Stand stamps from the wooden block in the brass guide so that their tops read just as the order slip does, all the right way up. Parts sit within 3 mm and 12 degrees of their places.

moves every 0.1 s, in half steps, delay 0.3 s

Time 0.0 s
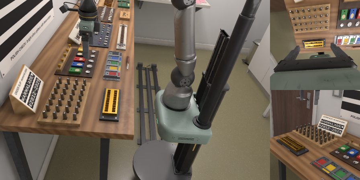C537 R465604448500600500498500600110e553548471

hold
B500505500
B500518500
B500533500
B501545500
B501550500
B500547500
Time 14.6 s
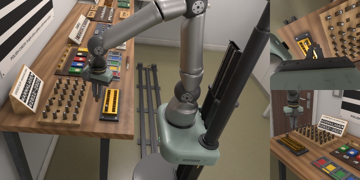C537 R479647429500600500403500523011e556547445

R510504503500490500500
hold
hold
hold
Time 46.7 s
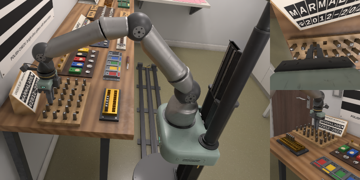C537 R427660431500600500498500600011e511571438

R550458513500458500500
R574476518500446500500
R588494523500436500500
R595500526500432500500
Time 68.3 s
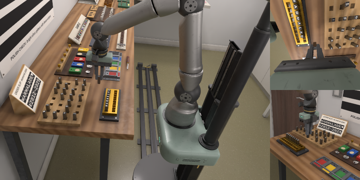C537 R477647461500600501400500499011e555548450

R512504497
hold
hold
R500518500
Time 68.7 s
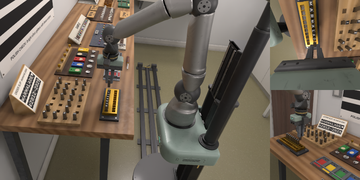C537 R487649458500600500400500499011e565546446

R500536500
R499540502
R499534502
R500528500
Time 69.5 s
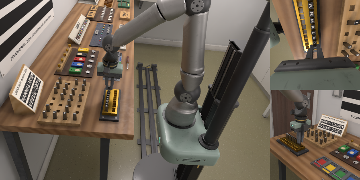C537 R487659458500600500400500499011e560547448

hold
hold
hold
hold
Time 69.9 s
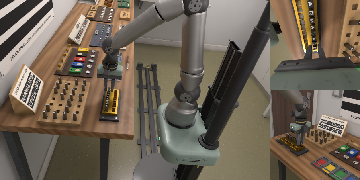C537 R487661458500600500400500499019e558547449

hold
hold
R500482500
R500464500
R495462496
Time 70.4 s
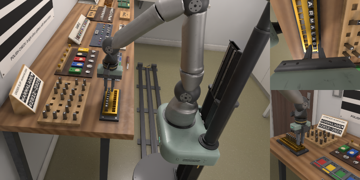C537 R487661458500600500400500499019e558547449

R487468490500500500504
R472482477
R455494464
R436500452
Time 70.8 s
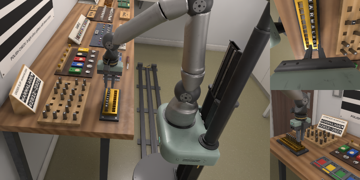C537 R486655458500600500400500499019e561546448

R426500442
R421502439
R419502437
R419500437
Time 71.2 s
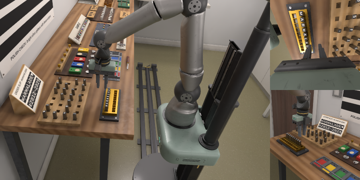C537 R477652450500600500400500499023e555548448

R419500437
R421500439499498502500
R421500439
R419500437
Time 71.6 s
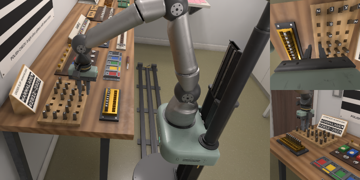C537 R459652436500600500400500499023e539553447

R421502439
R429508445
R441512456
R458514469
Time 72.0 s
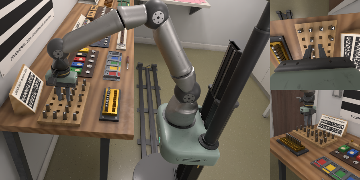C537 R441652422500600500400500498023e523561443

R476514482
R489510492
hold
hold
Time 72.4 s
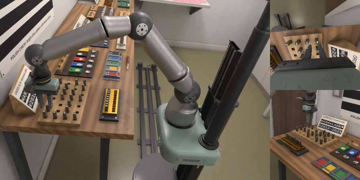C537 R428654413500600500400500498023e511571439

hold
R502518501
R503534500
R500532500
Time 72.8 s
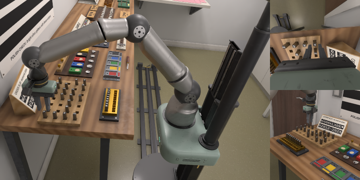C537 R426656411500600500400500498023e509572438

R500520500
hold
R500502500
R500500500500500500477
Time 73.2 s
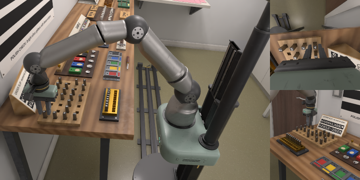C537 R426661411500600500400500498023e508573438

hold
hold
hold
hold
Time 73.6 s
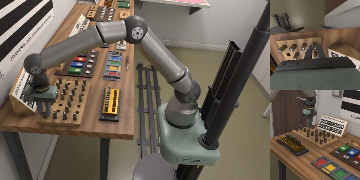C537 R426662411500600500400500498018e508574438

hold
R500486500
R500472500
R502456501
R508444506
R521446518
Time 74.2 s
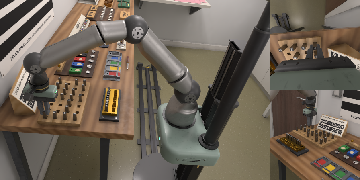C537 R426660411500600500400500498011e508573438

R536458532
R554478545
R567492555
R571498558
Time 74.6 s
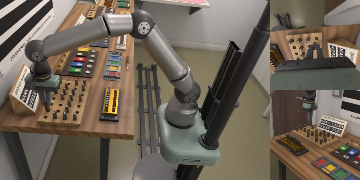C537 R429650413500600500400500498011e513569439

R570500560
R570500560
R570498560
R570498560
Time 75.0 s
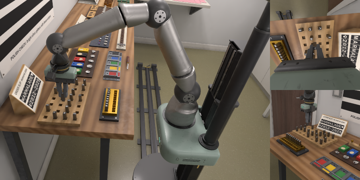C537 R442647425499600500400499498011e526559445

R570500560
R570500560
R571500558
R569500559
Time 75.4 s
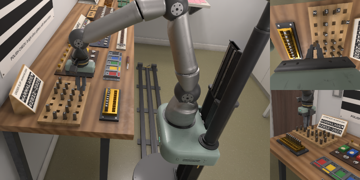C537 R458647438499600500400499498011e541552448

R567500557
R562502551
R554504545501502498500
R536506532
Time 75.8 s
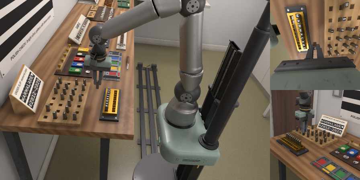C537 R476647453500600500400500498011e555547448

R521506518
R510504507
hold
hold
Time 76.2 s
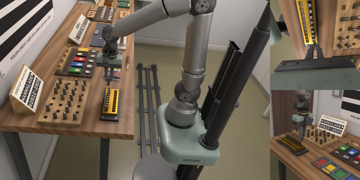C537 R486648462500600500400500499011e564546447

R500516500
R500534500
R499540502
R500536500
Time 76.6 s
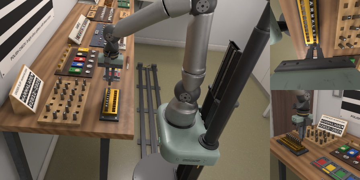C537 R487649462500600500400500499011e564546447

R500528500
R500520500
R500514500
R500512500500500500510
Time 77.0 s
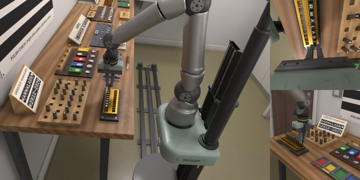C537 R487657462500600500400500499011e560547449

R500506500500500500508
hold
hold
hold
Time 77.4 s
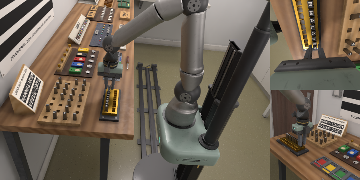C537 R487661462500600500400500499021e558547450

hold
hold
R500482500
R498464499
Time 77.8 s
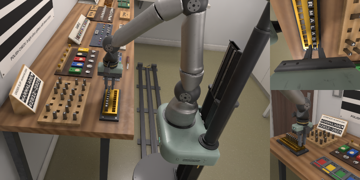C537 R487661462500600500400500499019e557547450

R497460500500508500500
R493468500500518500504
R483482500500530500500
R473494500500542500500
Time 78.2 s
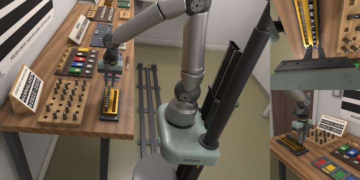C537 R487657462500600500400500499019e560547449

R461500499500554500500
R455500497500564500500
R452502497500568500500
R454500498500568500500
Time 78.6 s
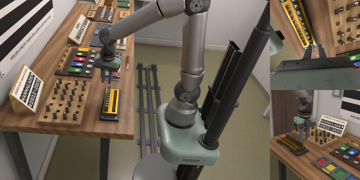C537 R483652462500600500402500522023e559547449

R454500498500568500500
R451500499499568502500
R452500497499568502500
R454502498500566500500
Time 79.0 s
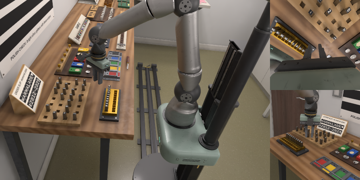C537 R471652462501600500430500571023e550549450

R458506499500558500500
R464512498502548501500
R476514499502534501500
R486514499500522500500
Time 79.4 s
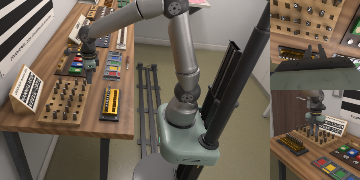C537 R462652461500600499469501595023e542552451

R494510501500512500500
R498504499
hold
hold
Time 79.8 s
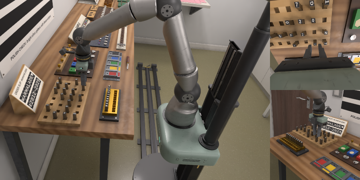C537 R456655461500600500498500600023e536554450

R500518500
R499534502
R499532502
R500520500
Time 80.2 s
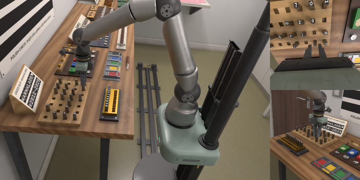C537 R456655461500600500498500600023e535554450

hold
R500502500
R500500500500500500477
hold
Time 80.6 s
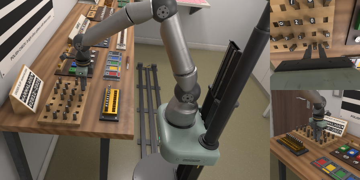C537 R456662461500600500498500600023e533556451

hold
hold
hold
hold
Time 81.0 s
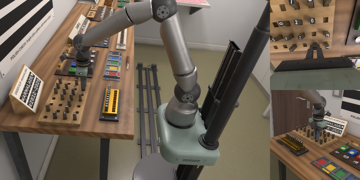C537 R456662461500600500498500600011e532556451

R500488500
R500472500500498500500
R502454497500492500500
R506444495500484500500
R519448484500470500500
R533460472500458500500
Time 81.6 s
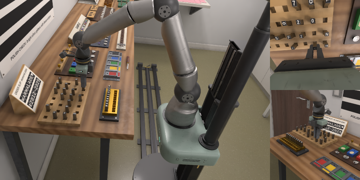C537 R456658461500600500496500600011e534555451

R548476459500446500500
R557490450500436500500
R561498445500432500500
R561500445498432499500
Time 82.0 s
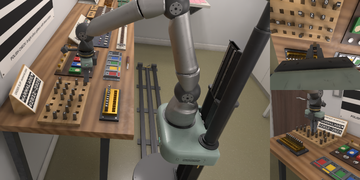C537 R462647456499600500470500595011e542551449

R562500447498432499500
R562500447500432500500
R561500445500432500500
R559500447501434498500
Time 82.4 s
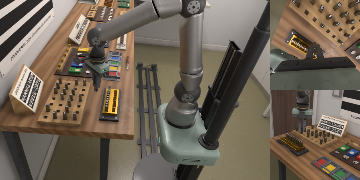C537 R473647446499600500431500572011e555547446

R556502452501442498500
R547504457498452499500
R532506471498466499500
R518506483500478500500
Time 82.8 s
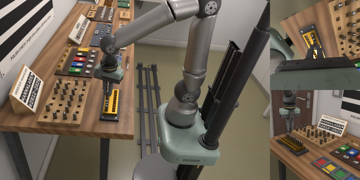C537 R489647432500600500403500522011e567546443

R508504493500490500500
hold
hold
R500518500
